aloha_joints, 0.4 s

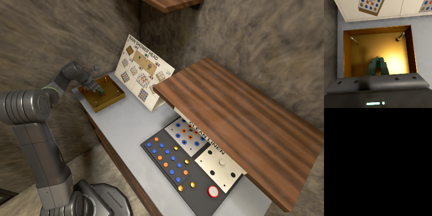R joints -52 40 70 -27 59 72, 556 399 49, 44 -7 -89, -15 -99 0, 12. Torso joints 290. Base. Camera 216 -278 803, 52 32 -79, 63 -77 10
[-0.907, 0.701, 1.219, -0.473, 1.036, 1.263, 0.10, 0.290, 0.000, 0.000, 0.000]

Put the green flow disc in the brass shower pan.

[-0.905, 0.698, 1.224, -0.473, 1.033, 1.262, 0.00, 0.290, 0.000, 0.000, 0.000]
